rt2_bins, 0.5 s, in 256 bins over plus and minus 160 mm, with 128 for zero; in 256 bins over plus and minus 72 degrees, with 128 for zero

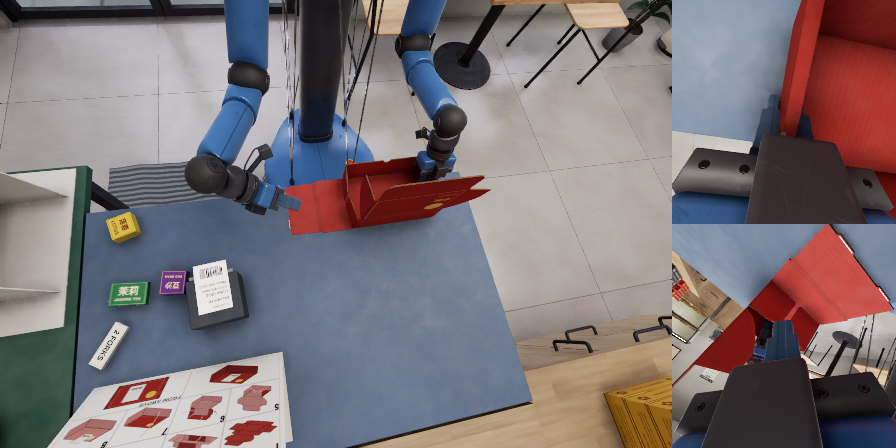R 536 -199 133, 11 74 -67, -60 -49 -64, 0. L 495 201 25, 35 -1 -94, -1 -100 0, 13. Base. Camera 821 -233 843, -29 17 -94, 19 98 11

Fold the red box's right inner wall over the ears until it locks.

0 106 99 99 97 96 161 255 128 131 128 116 128 128 246 128 128 128
